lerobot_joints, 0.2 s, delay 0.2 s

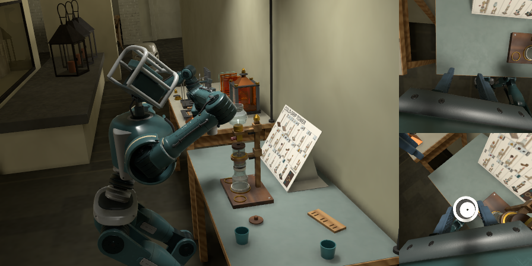R joints 125 12 -90 113 99 -58 47, 332 130 293, 30 50 -81, 87 -49 2, 54. L joints 133 91 -97 121 102 -108 23, 332 403 270, 25 -3 -97, -16 -99 -1, 52. Torso joints 252. Base. Camera 49 -1575 897, 12 93 -35, 99 -16 -7
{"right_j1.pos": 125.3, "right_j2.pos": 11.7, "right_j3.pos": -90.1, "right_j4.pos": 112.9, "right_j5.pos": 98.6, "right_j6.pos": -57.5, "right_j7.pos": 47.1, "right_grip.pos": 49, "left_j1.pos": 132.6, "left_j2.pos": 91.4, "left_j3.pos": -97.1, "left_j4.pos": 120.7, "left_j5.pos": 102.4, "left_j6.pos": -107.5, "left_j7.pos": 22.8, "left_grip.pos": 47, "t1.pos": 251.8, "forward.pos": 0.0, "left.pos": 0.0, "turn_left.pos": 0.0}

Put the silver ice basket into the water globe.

{"right_j1.pos": 130.1, "right_j2.pos": 19.4, "right_j3.pos": -81.8, "right_j4.pos": 108.2, "right_j5.pos": 111.6, "right_j6.pos": -67.6, "right_j7.pos": 36.0, "right_grip.pos": 40, "left_j1.pos": 132.6, "left_j2.pos": 91.5, "left_j3.pos": -97.1, "left_j4.pos": 120.8, "left_j5.pos": 102.3, "left_j6.pos": -107.5, "left_j7.pos": 22.9, "left_grip.pos": 47, "t1.pos": 252.0, "forward.pos": 0.0, "left.pos": 0.0, "turn_left.pos": 0.0}
